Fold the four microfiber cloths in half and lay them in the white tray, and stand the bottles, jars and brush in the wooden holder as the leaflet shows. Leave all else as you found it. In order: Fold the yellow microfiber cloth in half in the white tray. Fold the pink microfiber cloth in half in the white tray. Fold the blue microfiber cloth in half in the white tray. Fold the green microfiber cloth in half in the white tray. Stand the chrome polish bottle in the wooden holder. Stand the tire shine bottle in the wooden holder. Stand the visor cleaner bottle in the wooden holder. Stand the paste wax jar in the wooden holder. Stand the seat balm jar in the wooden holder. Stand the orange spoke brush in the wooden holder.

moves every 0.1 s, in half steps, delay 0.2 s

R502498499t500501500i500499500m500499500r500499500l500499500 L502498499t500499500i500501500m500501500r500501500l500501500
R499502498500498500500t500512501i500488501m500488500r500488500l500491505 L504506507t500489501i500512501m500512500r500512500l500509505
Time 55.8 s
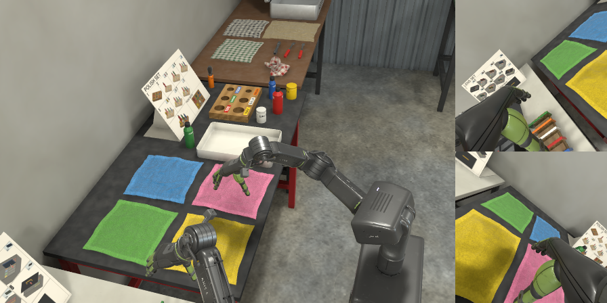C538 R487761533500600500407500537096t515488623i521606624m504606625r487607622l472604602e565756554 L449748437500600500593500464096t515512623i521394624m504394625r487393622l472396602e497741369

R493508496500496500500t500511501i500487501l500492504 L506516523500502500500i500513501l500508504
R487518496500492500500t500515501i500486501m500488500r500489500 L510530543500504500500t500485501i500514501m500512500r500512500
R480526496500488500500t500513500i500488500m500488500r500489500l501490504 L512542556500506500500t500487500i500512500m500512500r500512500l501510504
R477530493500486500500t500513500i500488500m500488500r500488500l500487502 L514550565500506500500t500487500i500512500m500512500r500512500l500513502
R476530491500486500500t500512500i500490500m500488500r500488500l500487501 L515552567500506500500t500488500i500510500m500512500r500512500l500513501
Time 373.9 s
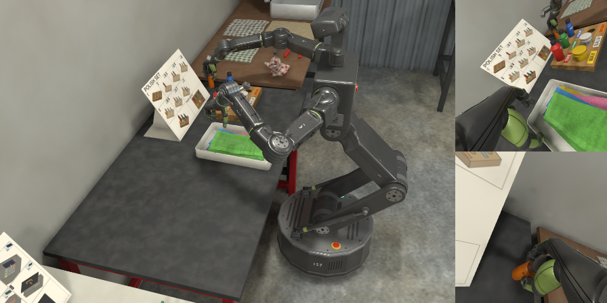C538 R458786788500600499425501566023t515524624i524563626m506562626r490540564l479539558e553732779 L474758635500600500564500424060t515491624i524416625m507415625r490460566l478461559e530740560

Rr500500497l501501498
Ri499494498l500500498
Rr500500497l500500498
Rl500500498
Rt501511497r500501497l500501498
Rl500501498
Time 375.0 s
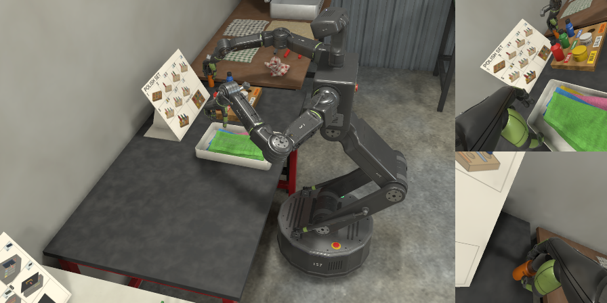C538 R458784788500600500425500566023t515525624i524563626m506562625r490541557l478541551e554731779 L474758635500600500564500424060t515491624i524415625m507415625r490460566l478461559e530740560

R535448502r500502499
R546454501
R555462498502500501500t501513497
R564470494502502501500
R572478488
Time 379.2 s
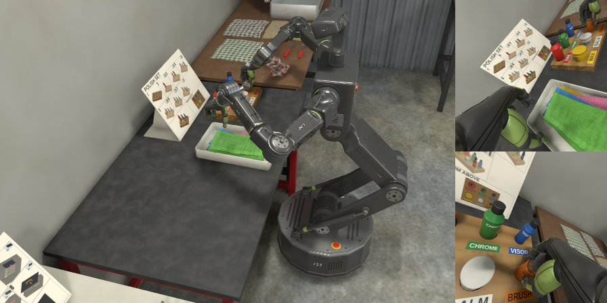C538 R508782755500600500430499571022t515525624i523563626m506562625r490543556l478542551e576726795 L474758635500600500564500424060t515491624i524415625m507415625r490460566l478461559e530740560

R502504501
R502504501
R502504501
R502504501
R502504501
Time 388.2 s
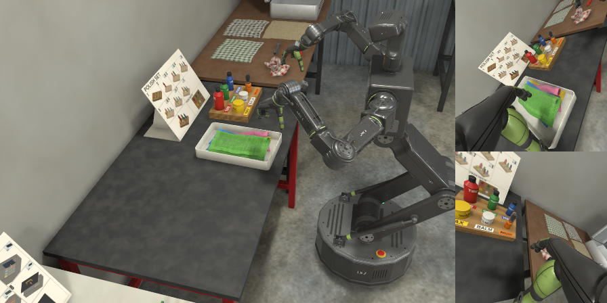C538 R564752741500600501430500571096t515488623i524605624m507606625r490540566l478539559e634714779 L529751619500600500564500423096t515512623i524394624m506393626r490460566l478461559e582738545

hold
hold
R502498501 L502498501
hold
hold
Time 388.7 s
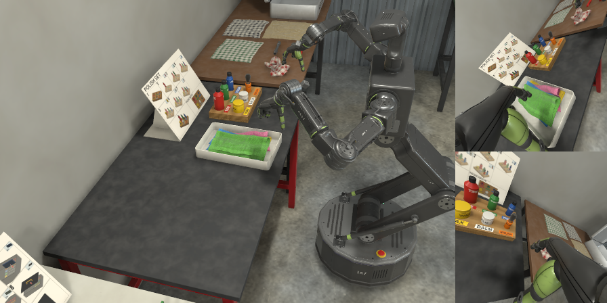C538 R565752741500600501430500571096t515488623i524605624m507606625r490540566l478539559e634714779 L529750619500600500564500423096t515512623i524394624m506393626r490460566l478461559e582738545

hold
hold
hold
hold
hold
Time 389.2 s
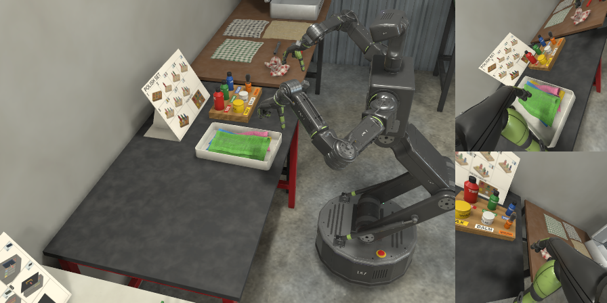C538 R565752741500600501430500571096t515488623i524605624m507606625r490540566l478539559e634714779 L530750619500600500564500423096t515512623i524394624m506393625r490460566l478461559e582738545

hold
hold
hold
hold
hold
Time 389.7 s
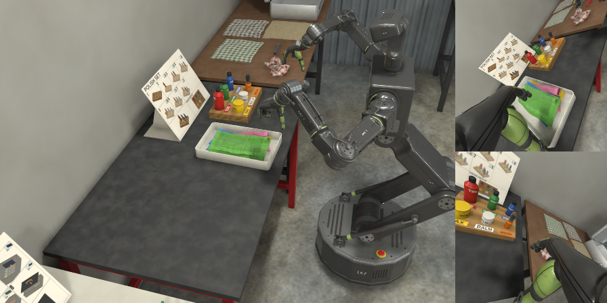C538 R565752741500600501430500571096t515488623i524605624m507606625r490540566l478539559e634714779 L530750619500600500564500423096t515512623i524394624m506393626r490460566l478461559e582738545

hold
hold
hold
hold
hold
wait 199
done
